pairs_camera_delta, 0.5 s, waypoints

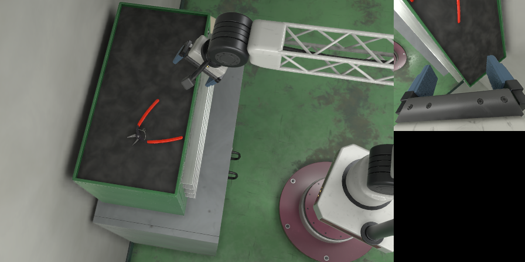R -4 -164 1108, -43 20 88, -80 -54 -27, 94. Camera 2420, -3 -33 -94

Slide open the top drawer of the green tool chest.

position x=+57 y=+51 z=+104 rotation rx=+12.0 ry=-32.5 rz=+5.0 grip=-40
